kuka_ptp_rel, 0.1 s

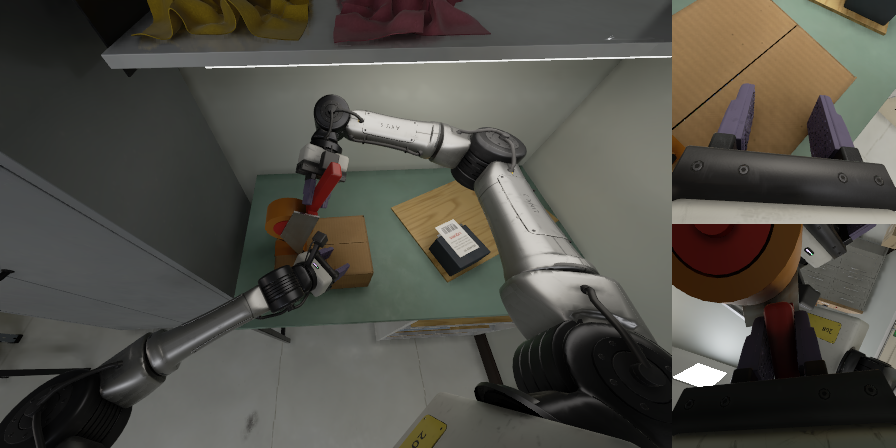R joints 79 50 -75 94 -38 90 67, 468 -187 324, -53 68 -51, -51 -74 -45, 22. L joints 70 13 -98 106 -129 28 19, 392 -180 147, 5 -84 -55, -100 -5 0, 52. Torso joints 382. Base. Camera 214 -42 697, 41 -33 -85, -62 -78 0

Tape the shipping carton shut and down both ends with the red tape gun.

R: PTP_REL {A1 -1.96, A2 4.02, A3 1.00, A4 2.53, A5 0.88, A6 -0.48, A7 -3.64}
R: GRIP(0.0)
L: PTP_REL {A1 -0.39, A2 0.11, A3 0.14, A4 -0.02, A5 0.37, A6 0.06, A7 -0.76}
L: GRIP(24.4)
